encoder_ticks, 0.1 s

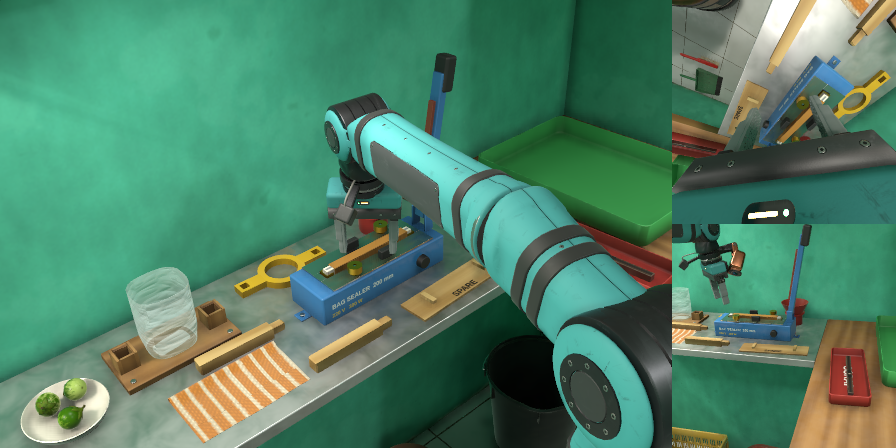R joints 37 -7 102 -4 77 31, 499 -351 1007, 7 -14 -99, 92 39 1, 69. Camera 29 486 1656, 45 -72 -53, -87 -49 -7
2471,1973,3207,2000,2920,2395,69

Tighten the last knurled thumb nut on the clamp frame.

2469,1873,3281,2004,2847,2203,77
